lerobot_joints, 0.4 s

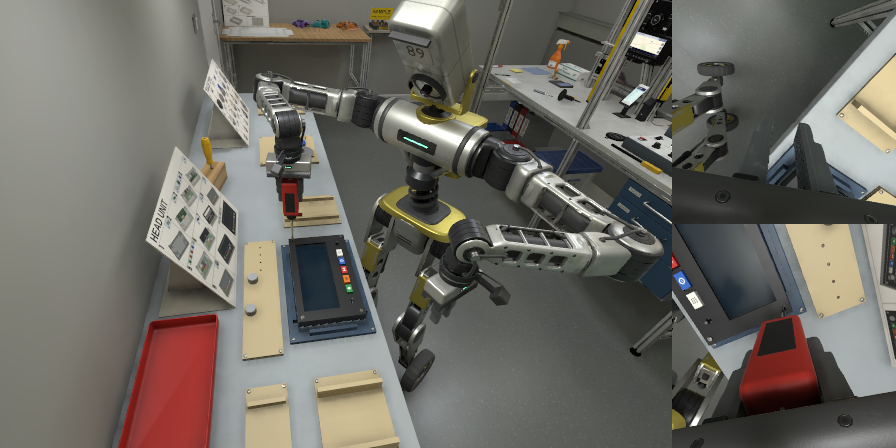R joints 101 54 -91 119 -80 93 21, 375 -197 1072, -1 0 -100, 70 -71 -1, 42. L joints 88 69 -85 118 91 -94 -52, 380 290 1032, 0 0 -100, 98 -20 0, 21. Torso joints 471. Base. Camera 877 424 1645, -57 -51 -64, -70 72 5
{"right_j1.pos": 100.7, "right_j2.pos": 53.9, "right_j3.pos": -91.1, "right_j4.pos": 119.1, "right_j5.pos": -80.5, "right_j6.pos": 93.4, "right_j7.pos": 20.7, "right_grip.pos": 38, "left_j1.pos": 88.4, "left_j2.pos": 69.0, "left_j3.pos": -84.9, "left_j4.pos": 117.8, "left_j5.pos": 91.2, "left_j6.pos": -93.5, "left_j7.pos": -52.5, "left_grip.pos": 19, "t1.pos": 471.4, "forward.pos": 0.0, "left.pos": 0.0, "turn_left.pos": 0.0}

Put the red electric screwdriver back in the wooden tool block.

{"right_j1.pos": 104.7, "right_j2.pos": 56.3, "right_j3.pos": -87.7, "right_j4.pos": 116.9, "right_j5.pos": -76.0, "right_j6.pos": 99.4, "right_j7.pos": 14.7, "right_grip.pos": 29, "left_j1.pos": 88.4, "left_j2.pos": 69.0, "left_j3.pos": -85.0, "left_j4.pos": 117.9, "left_j5.pos": 91.1, "left_j6.pos": -93.5, "left_j7.pos": -52.3, "left_grip.pos": 19, "t1.pos": 471.9, "forward.pos": 0.0, "left.pos": -0.1, "turn_left.pos": 0.0}
